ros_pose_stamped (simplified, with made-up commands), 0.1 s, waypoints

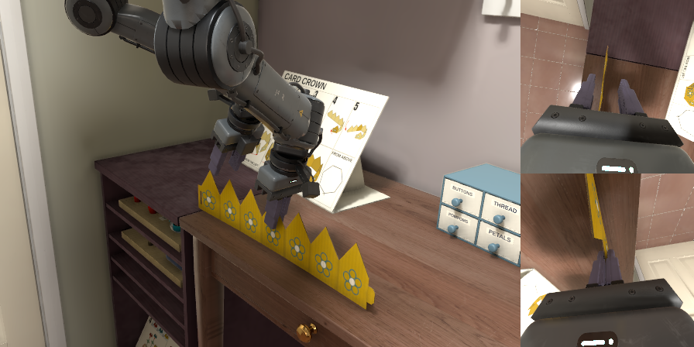R 370 -31 74, 0 26 -97, -100 0 0, 5. L 370 140 138, 0 50 -87, 100 0 0, 43. Base. Camera -244 -759 521, 58 73 -35, 79 -62 1
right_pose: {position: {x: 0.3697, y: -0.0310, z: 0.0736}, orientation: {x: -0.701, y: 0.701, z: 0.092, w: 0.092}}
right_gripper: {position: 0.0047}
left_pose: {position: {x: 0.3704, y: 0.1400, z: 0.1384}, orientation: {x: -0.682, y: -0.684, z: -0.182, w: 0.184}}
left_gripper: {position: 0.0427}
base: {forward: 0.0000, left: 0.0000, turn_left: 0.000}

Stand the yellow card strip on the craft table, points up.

right_pose: {position: {x: 0.3698, y: -0.0310, z: 0.0735}, orientation: {x: -0.702, y: 0.701, z: 0.089, w: 0.094}}
right_gripper: {position: 0.0002}
left_pose: {position: {x: 0.3690, y: 0.1424, z: 0.1328}, orientation: {x: -0.682, y: -0.684, z: -0.181, w: 0.184}}
base: {forward: 0.0004, left: -0.0002, turn_left: 0.000}
